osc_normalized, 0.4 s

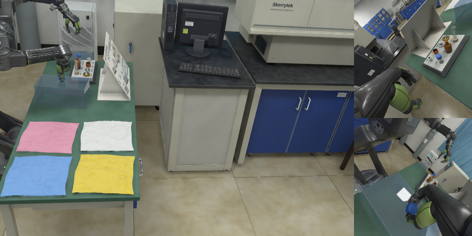R 315 -346 953, -1 1 -100, -1 100 1, 23, tips 15 27 124, 23 64 125, 6 66 125, -10 40 59, -21 40 53. L 448 257 983, 0 0 -100, -81 59 0, 42, tips 15 -18 124, 24 -75 125, 6 -76 125, -10 -40 66, -21 -40 59. Base. Camera 217 -2219 1918, 33 77 -55, 94 -34 9

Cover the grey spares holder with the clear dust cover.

[0.001, 0.001, 0.048, 0.000, 0.000, 0.000, 0.83, 0.000, 0.000, 0.000, 0.000, 0.000, 0.000, 0.000, 0.000, 0.000, -0.006, 0.010, -0.013, -0.002, 0.005, -0.008, 0.001, -0.002, 0.000, 0.000, 0.000, 0.000, 0.11, 0.000, 0.000, 0.000, 0.000, 0.000, 0.000, 0.000, 0.000, 0.000, 0.000, 0.000, 0.000, 0.000, 0.000, 0.000, 0.000, 0.000, 0.000]
